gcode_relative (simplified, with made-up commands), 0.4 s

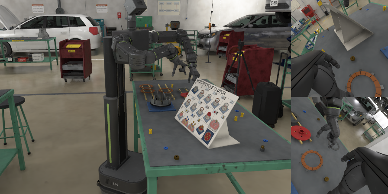R 441 -43 1106, 0 0 -100, 66 75 0, 61, tips 13 -11 103, 13 89 104, 5 37 63, -8 34 56, -18 33 50. L 484 128 1009, -11 -12 -99, -72 69 -1, 40, tips 13 -3 104, 13 -76 105, 5 -36 63, -8 -34 56, -18 -33 51. Base. Camera 975 -1692 1504, -41 86 -31, 90 43 0

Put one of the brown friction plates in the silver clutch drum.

T1 G91 G1 X-1.1 Y0.3 Z-76.5 A0.0 B0.0 C0.0 S60.8
T2 G91 G1 X0.0 Y0.0 Z0.0 A0.0 B0.0 C0.0 S40.4
